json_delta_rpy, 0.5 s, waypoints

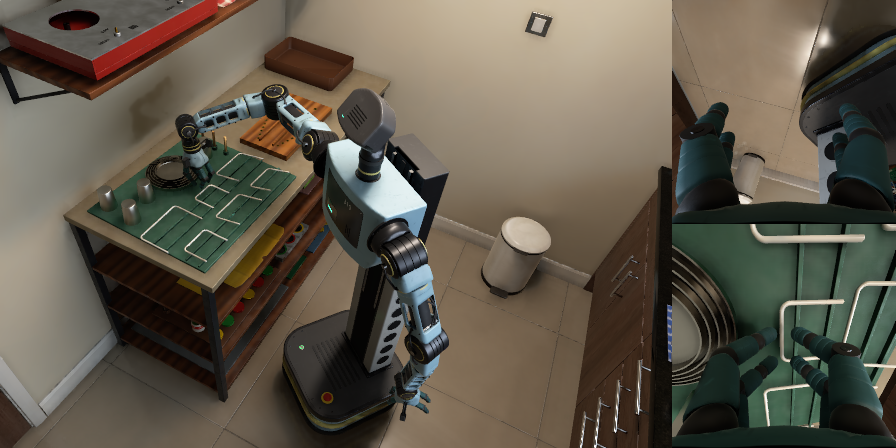R 375 -535 909, -8 11 -99, -57 81 14, 14, tips 19 -15 131, 19 15 131, -19 15 131, -19 -15 131. L -63 328 447, -31 -5 -95, 70 -68 -19, 112, tips 19 66 131, 19 -66 131, -19 -66 131, -19 66 131. Base. Camera 667 832 2128, -38 -59 -72, -89 45 10

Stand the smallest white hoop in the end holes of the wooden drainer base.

{"right": {"position": {"x": 1.8, "y": 1.7, "z": -41.0}, "rotation": {"roll": 0.0, "pitch": 0.0, "yaw": -0.4}, "thumb": {"thumb_x": 0.0, "thumb_y": 0.1, "thumb_z": 0.0}, "index": {"index_x": 0.0, "index_y": 0.0, "index_z": -0.5}, "middle": {"middle_x": 0.0, "middle_y": 0.0, "middle_z": -0.5}, "ring": {"ring_x": 0.0, "ring_y": 0.0, "ring_z": -0.5}}, "left": {"position": {"x": 0.1, "y": -0.1, "z": 0.1}}}
